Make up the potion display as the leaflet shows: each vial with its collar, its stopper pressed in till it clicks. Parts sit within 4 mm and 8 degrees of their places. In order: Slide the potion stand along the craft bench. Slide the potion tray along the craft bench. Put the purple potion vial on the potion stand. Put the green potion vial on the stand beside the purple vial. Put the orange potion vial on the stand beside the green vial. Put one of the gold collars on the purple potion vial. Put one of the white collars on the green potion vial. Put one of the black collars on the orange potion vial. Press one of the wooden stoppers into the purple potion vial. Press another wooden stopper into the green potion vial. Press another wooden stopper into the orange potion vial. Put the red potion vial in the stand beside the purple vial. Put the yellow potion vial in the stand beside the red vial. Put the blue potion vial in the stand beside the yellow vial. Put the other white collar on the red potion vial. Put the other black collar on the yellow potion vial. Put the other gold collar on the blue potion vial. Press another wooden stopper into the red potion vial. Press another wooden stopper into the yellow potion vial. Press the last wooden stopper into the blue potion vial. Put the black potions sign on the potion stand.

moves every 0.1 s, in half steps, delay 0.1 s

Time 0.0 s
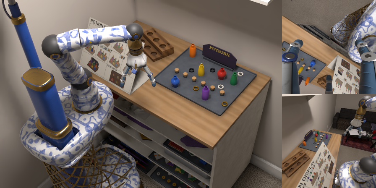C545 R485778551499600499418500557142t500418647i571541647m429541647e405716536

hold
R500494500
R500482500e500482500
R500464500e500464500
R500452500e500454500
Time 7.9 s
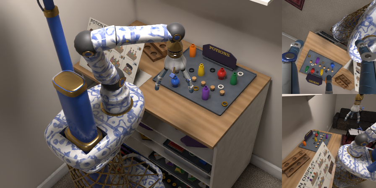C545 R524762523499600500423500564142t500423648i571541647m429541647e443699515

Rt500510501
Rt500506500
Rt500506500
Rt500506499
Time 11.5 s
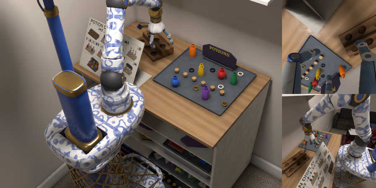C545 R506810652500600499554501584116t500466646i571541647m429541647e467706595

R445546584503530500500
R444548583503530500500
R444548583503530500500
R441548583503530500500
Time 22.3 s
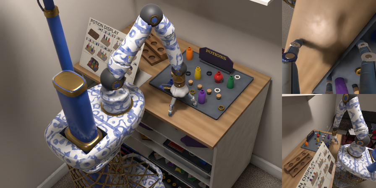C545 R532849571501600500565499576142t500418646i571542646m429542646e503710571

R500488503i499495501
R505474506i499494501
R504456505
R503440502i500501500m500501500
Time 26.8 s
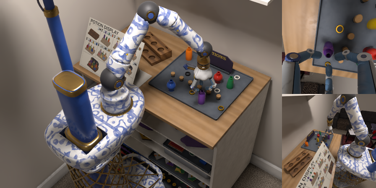C545 R561828576500600499584500554032t500472635i518511630m481510630e500710577

R500506500t500503497
R501520498
R501530498t500502499m499501500
R501532498503500500500t500501500
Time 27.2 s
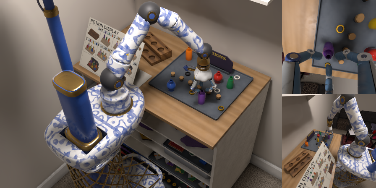C545 R561831576500600499584500554036t500474632i522513633m478513633e501711577

R500526497
R498514499
hold
hold
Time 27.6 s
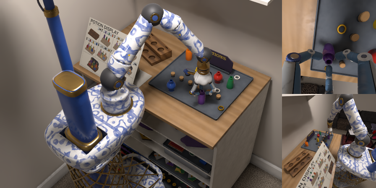C545 R561835576500600501584500554036t500474632i522513633m477513633e504713577

hold
Rt500504500i496498500m504498500
Rt500505500i495497500m504497500
Rm504497500
Rt500503501i495497500m505497500
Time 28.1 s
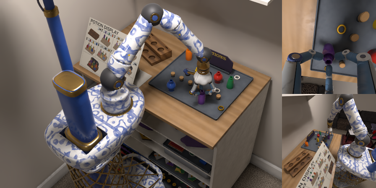C545 R561835576500600501584499554030t500477632i520511633m480512633e504713577

Rt500503501i495497500m505498500
Rt500503500i495497500m505498500
Rt500504500i495497500m505497500
Rt500504500i495497500m505497500
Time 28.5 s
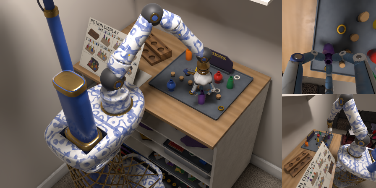C545 R561835576500600501584499554019t500481633i514508633m485509633e504713577

Rt500504500i499500500m500500499
Rt500502498i496498497m504498497
Rt500504495i492496493m508495493
Rt500507494i488493490m512493491
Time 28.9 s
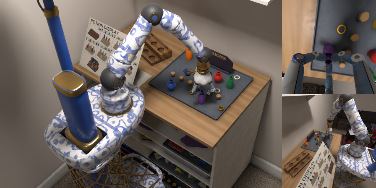C545 R561835576500600501584499554016t500484633i512507634m486508633e504713577

Ri489494492
Rt500507496i490494493m511494493
hold
R500496500
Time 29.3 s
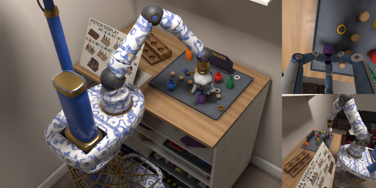C545 R561835576500600501584499554014t500484632i511506632m487507632e504713577

R498484503
R492456511
R482438529
R469440557
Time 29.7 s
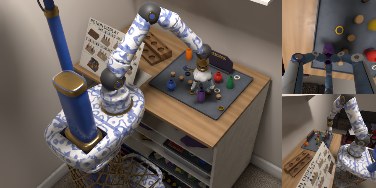C545 R560829578501600501584499554014t500484632i511506632m487507632e501711577

R458452580
R451464593
R450472595
R449480596502500501500
